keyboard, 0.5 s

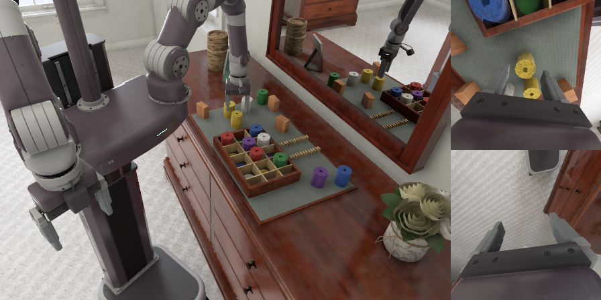R -258 515 382, 0 100 0, 65 0 76, 94. L 62 773 1162, 0 100 -1, -100 0 3, 66. Base. Camera 877, 1 65 76, 100 -2 0

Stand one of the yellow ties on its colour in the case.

L> d1 f5 w1
